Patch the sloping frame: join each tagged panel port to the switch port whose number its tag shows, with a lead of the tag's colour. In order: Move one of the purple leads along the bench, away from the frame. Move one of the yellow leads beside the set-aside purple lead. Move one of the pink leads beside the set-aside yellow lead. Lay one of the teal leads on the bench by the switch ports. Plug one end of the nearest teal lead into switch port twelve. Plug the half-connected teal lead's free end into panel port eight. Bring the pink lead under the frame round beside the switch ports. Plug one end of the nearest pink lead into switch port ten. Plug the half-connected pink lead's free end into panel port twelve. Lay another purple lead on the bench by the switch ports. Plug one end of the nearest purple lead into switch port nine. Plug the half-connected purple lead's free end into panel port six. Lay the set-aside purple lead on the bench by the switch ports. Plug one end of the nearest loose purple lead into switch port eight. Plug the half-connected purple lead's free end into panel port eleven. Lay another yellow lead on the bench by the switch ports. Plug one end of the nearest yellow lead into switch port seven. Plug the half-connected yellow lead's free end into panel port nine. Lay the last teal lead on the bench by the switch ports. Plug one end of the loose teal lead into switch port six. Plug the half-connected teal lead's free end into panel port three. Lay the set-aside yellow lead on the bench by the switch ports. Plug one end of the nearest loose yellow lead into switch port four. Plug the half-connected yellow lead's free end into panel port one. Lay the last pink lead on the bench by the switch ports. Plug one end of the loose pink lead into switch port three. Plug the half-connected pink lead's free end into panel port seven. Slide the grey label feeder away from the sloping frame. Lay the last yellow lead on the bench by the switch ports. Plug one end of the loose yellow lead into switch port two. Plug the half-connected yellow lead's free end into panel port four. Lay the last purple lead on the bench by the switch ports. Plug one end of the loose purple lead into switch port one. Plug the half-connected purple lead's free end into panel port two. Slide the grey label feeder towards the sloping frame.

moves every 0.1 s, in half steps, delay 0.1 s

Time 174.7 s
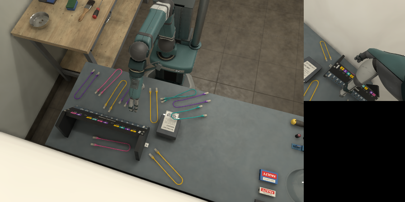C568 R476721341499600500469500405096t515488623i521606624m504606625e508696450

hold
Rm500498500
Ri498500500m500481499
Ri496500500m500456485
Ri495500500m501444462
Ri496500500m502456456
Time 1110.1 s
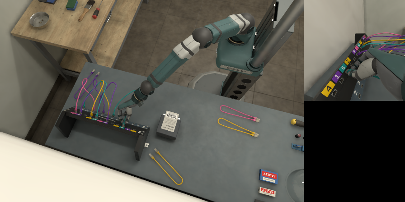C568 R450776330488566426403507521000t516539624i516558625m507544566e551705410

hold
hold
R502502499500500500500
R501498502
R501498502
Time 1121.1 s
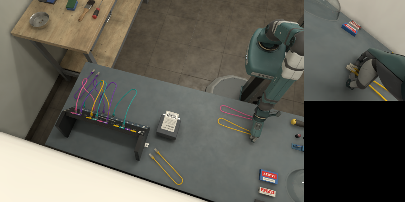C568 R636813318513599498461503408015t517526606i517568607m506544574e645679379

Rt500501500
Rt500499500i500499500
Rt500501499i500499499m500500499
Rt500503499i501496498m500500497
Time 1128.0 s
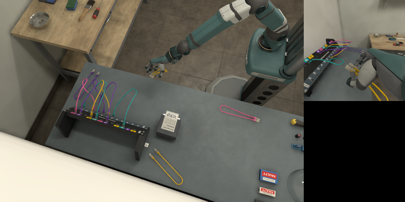C568 R488760390469574441411500547011t517528606i517565608m506545563e602673428

R478592464498496501500
R480588458499494503500
R480582452501494502500
R478574448500494500500
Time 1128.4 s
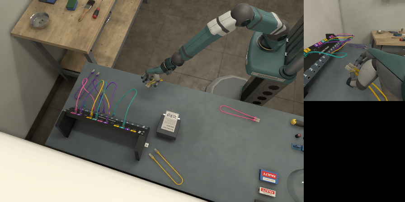C568 R483778383470573439411500545011t517528606i518565608m506545563e592687423

R476570445500494500500
R476570445500494500500
R476568445500494500500
R476566445501494502500
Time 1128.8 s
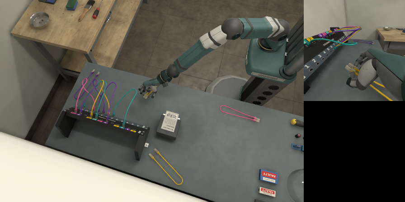C568 R478793372473574438408501540011t517528606i518565608m506545563e585702417

R479560455499494503500
R483552464
R488540475500498500500
R493534481500498500500
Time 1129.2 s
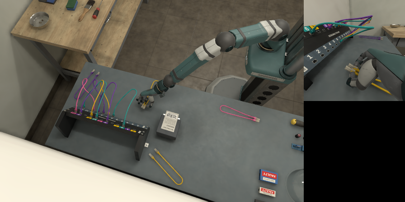C568 R474805363475574437407500537011t517528607i518564608m506545563e582719413

R495528485
R495524489
R497512495i501492496
R499506498500500500500
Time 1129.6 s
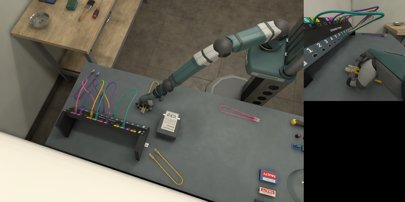C568 R472812359476574436406500535011t517528607i518564608m506545563e581727411

hold
hold
hold
Rt500504498i501494497
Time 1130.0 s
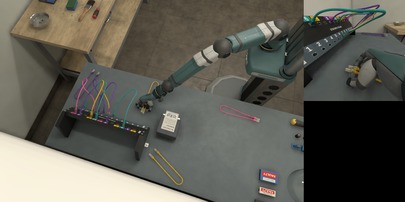C568 R472813358476574436406500535011t517528607i518564608m506545563e581728411

Rt500501499i500498499
Rt500499500i500501500
Rt500496500i500503500
Rt499494502i499506500m500500501
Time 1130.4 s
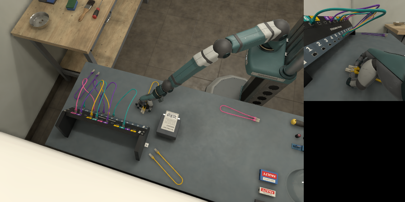C568 R472813358477574436406500535013t518528607i518565608m506545563e581728411

Rt499492500i499508500m500499505
Rt499495501i499508500m500498507
Rt499497499i500503500m500498508
R501498502i499501500m500500506
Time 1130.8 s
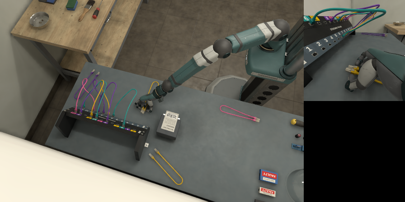C568 R472813358476573436406500535023t517520607i517573608m506543568e581728411

R503488505t500501499m500501506
R503476512496502502500t500504499i500497499m500501502
R504472522488510508500t500506498i501495498m500500498
R505476535477516513500t500507499i501494498
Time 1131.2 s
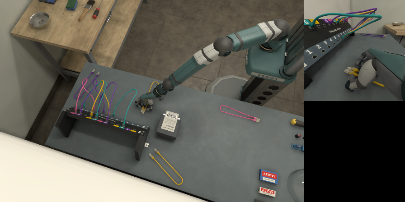C568 R473810360475572436407500537021t517522606i517572607m506544573e581725412

R508482545469520514500t500498501i500501501m500500502
R508482549464522517500m500500503
R509484547464520517500
R507488543468516517500t500498500
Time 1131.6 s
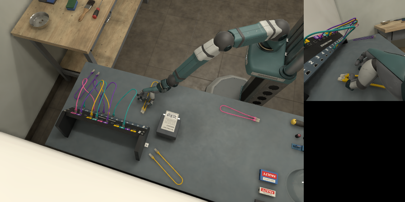C568 R473805368460556427412500548019t517523606i517571607m506543573e581718415

R504490531476512514500
R503494521482508509500
R501496511491504504500
hold
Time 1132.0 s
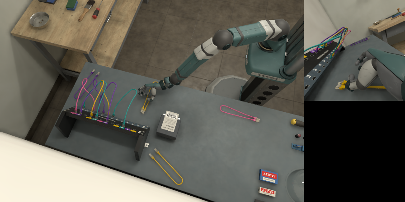C568 R474802375449536422417502556021t517522606i517572608m506543574e580719417

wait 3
Rt501498505i499504507
Rt502489514i498515515
Rt500477517i498527516
Rt497472512i500525509
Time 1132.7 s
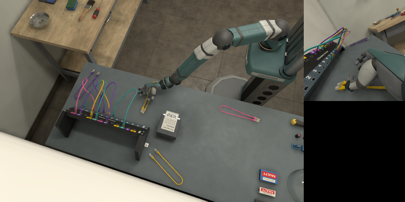C568 R474802375448536422417502556024t517520609i516575612m506543574e580719417

Rt498476504i501515502
hold
Rt499495499i500504499
Rt499498499
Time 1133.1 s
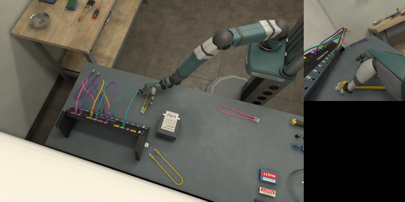C568 R474802375448536422417502556067t516491624i515602625m506543574e580719417

hold
R500496500t500506501i500489501
R500480500t500517502i500483502
R504460500t500517501i500484501
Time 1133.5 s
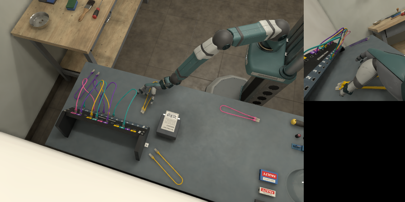C568 R474802375448536422417502556066t515491623i515599625m506543574e580719417

R524442500t500513500i500487500
R550442498500498500500t500511500i500489500
R589466496500496500500t500514500i500488500
R621496494500494500500t500514500i500488500
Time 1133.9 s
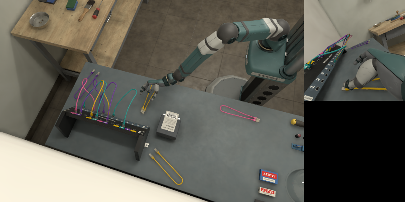C568 R479792375449536422417502555042t515507624i515583625m506543574e583707418

R640512492500492500500t500511500i500488500
R642514491500490500500t500509500i500490500
R643514490500490500500t500509500i500495500
R643516490500488500500t500499500
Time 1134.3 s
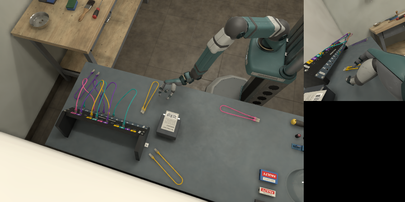C568 R509793375453536419414501551019t515522625i515568626m506543574e589696416

R641516489498488501500t500503499i500493499m500500499
R636514489498488501500t500500499i500499500m500501500
R622512491500488500500t500506499i500495499m500500499
R602510492500490500500t501510498i501493498m500500497
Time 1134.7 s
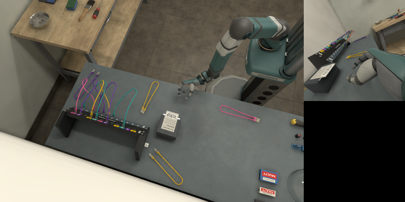C568 R534796374459536416411501545014t515525624i515564625m506543574e593692411

R575508491500492500500t500500501i500499499m500500501
R551506491499494498500t500503500i500496499m500500499
R526502494t499497501i499506501m500500502
R510500498
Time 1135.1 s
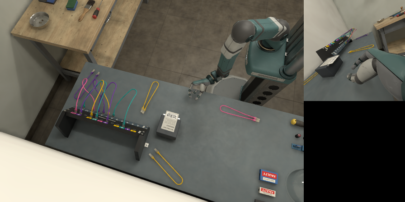C568 R550797373464536414408502539008t515529624i516561624m506543573e594692407

hold
Ri500502501
hold
hold
B503500500
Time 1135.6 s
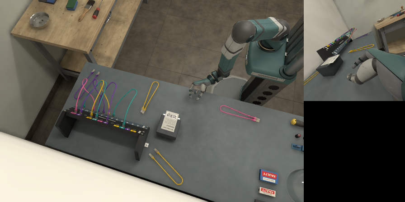C568 R551797373464536414408502539011t515528624i515566625m506544574e595692407

B512500500
B524500500
R496502502500500500500 B536500500
B547500501
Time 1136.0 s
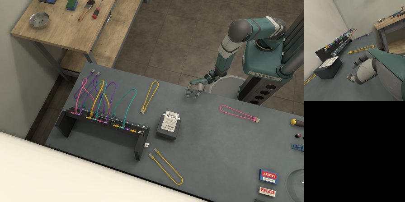C568 R545797375464536414408502539011t515528624i515566626m506544574e590692408

B556500501
B562500501
B566500501
B569500501
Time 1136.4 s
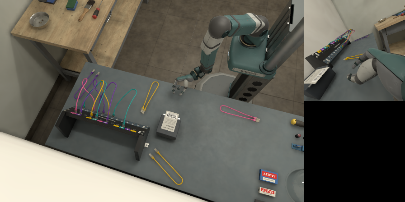C568 R523797382465536414408502539011t515528624i515566626m506544574e569692415

B569500501
B566500501
B560500501
B553500501
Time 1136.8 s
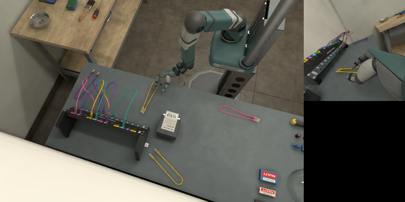C568 R496797390465536414408502538011t515528624i515566626m506544574e543692423

B544500501
B534500500
B522500500
B510500500
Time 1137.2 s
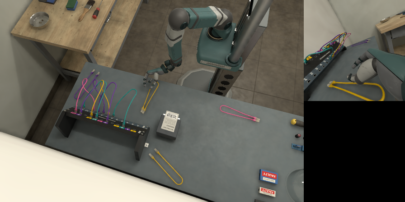C568 R481797395465536414408502538011t515528624i515566626m506544574e524692429

hold
hold
hold
hold
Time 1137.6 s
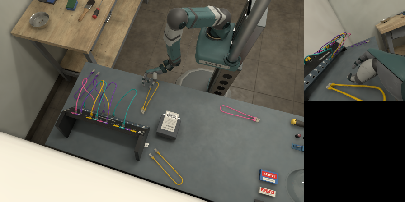C568 R479797395465536414408502538011t515528624i515566626m506544574e522692429

R500500500
hold
hold
R497504488500498500500
R492508473500496500500
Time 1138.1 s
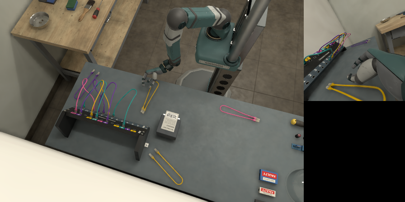C568 R479797395465536414408502538011t515528624i515566626m506544574e522692429

R487512453500492500500
R483514441500490500500
R482516438500490500500
R483516440500492500500
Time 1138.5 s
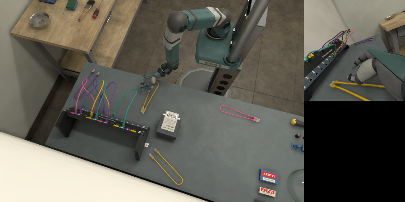C568 R477799388468536412406502535011t515528624i515566626m506544574e523695426

R486514451500494500500
R491508467500496500500
R497504484500498500500
hold
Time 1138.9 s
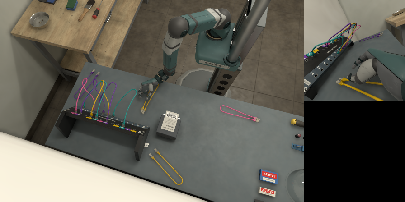C568 R474802376474536410404502529011t515528624i515566626m506544574e523698421

R500500500
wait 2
R502510499
R502520499
R502526499
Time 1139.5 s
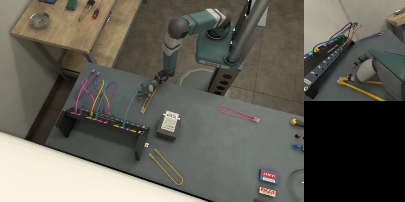C568 R474803375474536410404502529011t515528624i515566626m506544574e523699421

R503528501500500500500
R503524501
R503518501t500494500i500506500
R504510500t500489500i500510500
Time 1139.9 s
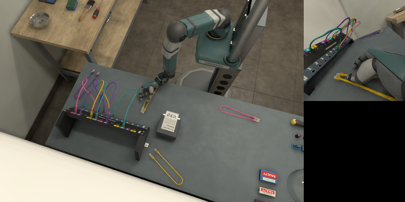C568 R474808375474536410404502528011t515528624i515566626m506544574e521704419

R506504499
R509500500500498500500t500492500
R509500500t499495500
R509500500
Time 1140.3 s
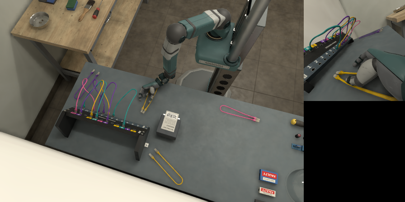C568 R475810375475536410404502528026t515519624i515575626m506544574e521706419

R506500499
R504500500
hold
Rt500511501i500495500
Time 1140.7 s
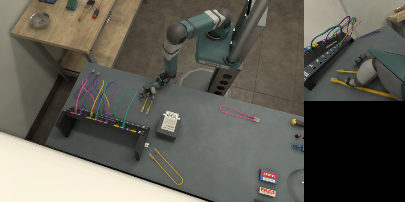C568 R477810375475536410404502527028t515516624i515576626m506544574e522706419

Rt500511500
Ri500495500
Ri500494500
Rt499502500
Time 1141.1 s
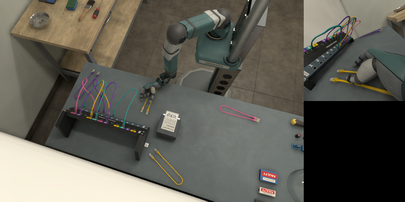C568 R477810375475536410404502527017t516525624i516571626m506543574e522706418

Ri500497499
Rt500507498i500493498m500500498
Rt500502499i500497499m500500501
Rt501506499i501493499m500500499
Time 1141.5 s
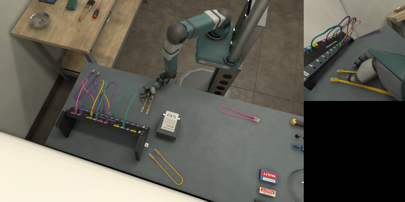C568 R477810375475536410404502527012t515528624i516566625m506543574e522706419

Rt501508498i501491498m500500497
Rt501509498i501490498
Rt500495501i499506501m500500502
Rt499491502m500500502
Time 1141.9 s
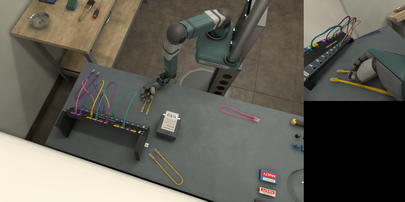C568 R477810375475536410404502527000t516537622i517556623m506543571e522706419

hold
Ri499504501m500500502
hold
R499492498
